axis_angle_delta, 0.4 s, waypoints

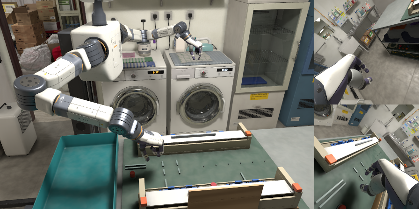R 396 -511 97, 7 -3 -100, 84 55 4, 18, tips 15 23 125, 16 70 125, 6 43 74, -10 40 66, -21 39 60. L 552 370 214, 12 1 -99, -94 31 -11, 7, tips 15 -31 124, 15 -62 125, 6 -43 74, -10 -40 66, -22 -39 59. Camera 523 -1235 717, -13 87 -47, 99 14 -1

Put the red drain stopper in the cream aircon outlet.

right position: -7.1 -3.9 -1.4; rotation: -0.02 -0.17 0.99 4.2; gripper: 1.9; thumb: 0.0 0.0 0.0; index: 0.0 0.0 0.0; middle: 0.0 0.0 0.0; ring: 0.0 0.0 0.0; little: 0.0 0.0 0.0
left position: 0.0 0.0 0.0; rotation: 0.98 0.20 0.07 0.1; gripper: 0.7; thumb: 0.0 0.1 0.0; index: 0.0 0.0 -0.1; middle: 0.0 0.0 0.0; ring: 0.0 0.0 0.0; little: 0.0 0.0 0.0
